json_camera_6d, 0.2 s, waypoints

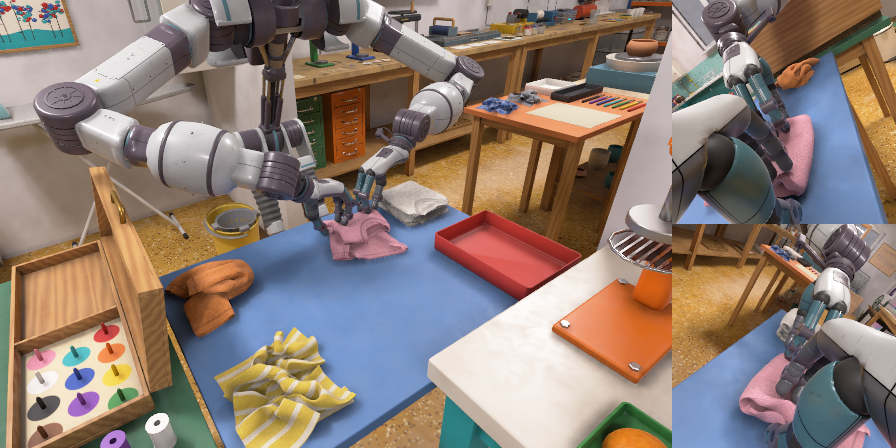R -10 -2 1051, 19 75 63, 70 -55 45, 34, tips 22 31 153, 30 85 154, 6 85 155. L 91 -53 1138, -14 94 30, 61 -15 78, 34, tips 21 -31 153, 30 -85 155, 6 -86 154. Base. Camera 585, -5 -86 -51
{"right": {"position": [-0.010, -0.002, 1.051], "rotation": [-0.686, -0.354, 0.636, 0.702, -0.552, 0.450], "gripper": 0.034, "thumb": [0.022, 0.031, 0.153], "index": [0.030, 0.085, 0.154], "middle": [0.006, 0.085, 0.155]}, "left": {"position": [0.091, -0.053, 1.138], "rotation": [-0.780, -0.295, 0.553, 0.610, -0.155, 0.777], "gripper": 0.034, "thumb": [0.021, -0.031, 0.153], "index": [0.030, -0.085, 0.155], "middle": [0.006, -0.086, 0.154]}, "base": [0.000, 0.000, 0.000]}

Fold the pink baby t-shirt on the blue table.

{"right": {"position": [-0.009, -0.017, 1.043], "rotation": [-0.689, -0.349, 0.636, 0.698, -0.557, 0.450], "gripper": 0.034, "thumb": [0.022, 0.031, 0.153], "index": [0.030, 0.085, 0.154], "middle": [0.006, 0.086, 0.155]}, "left": {"position": [0.091, -0.070, 1.127], "rotation": [-0.776, -0.292, 0.558, 0.614, -0.152, 0.774], "gripper": 0.034, "thumb": [0.021, -0.030, 0.153], "index": [0.030, -0.085, 0.155], "middle": [0.006, -0.086, 0.154]}, "base": [0.000, 0.000, 0.000]}
